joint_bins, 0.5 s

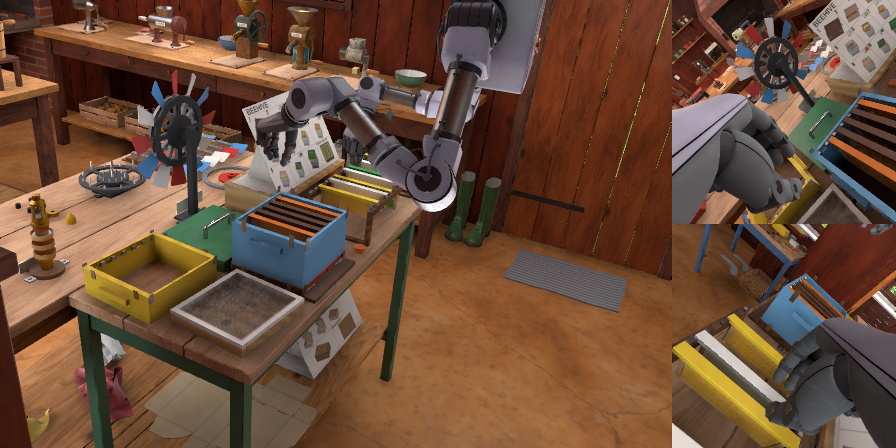R joints 5 21 90 62 -94 -87, 399 -285 203, 0 7 -100, -1 100 7, 21, tips 15 28 125, 22 65 126, 5 65 125, -11 40 66, -27 38 59. L joints -6 36 132 43 -75 -2, 432 299 407, 8 -5 -100, -87 48 -9, 23, tips 15 -28 124, 22 -66 125, 5 -66 125, -11 -40 66, -27 -38 59. Torso joints 788. Base. Camera -133 1594 962, 27 -85 -46, -94 -34 8

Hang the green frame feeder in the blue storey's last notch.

128 127 128 128 128 128 58 128 128 128 128 128 128 128 128 128 128 128 128 128 128 128 128 129 128 129 129 128 61 128 128 128 128 128 128 128 128 128 128 128 128 128 128 128 128 134 86 101
